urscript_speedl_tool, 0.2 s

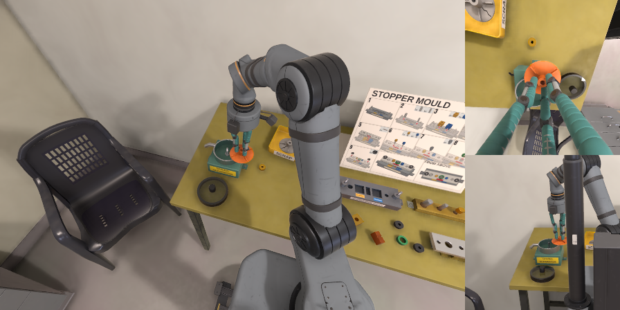R 34 595 476, 1 100 -1, 49 -2 -87, 22. Base. Camera 1586, 0 80 60, 100 0 0

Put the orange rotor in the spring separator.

speedl(in_tool([-0.077, -0.188, 0.020, 0.00, 0.00, 0.00]), a=5)
rq_move(255)
set_base([0.000, 0.000, 0.00])
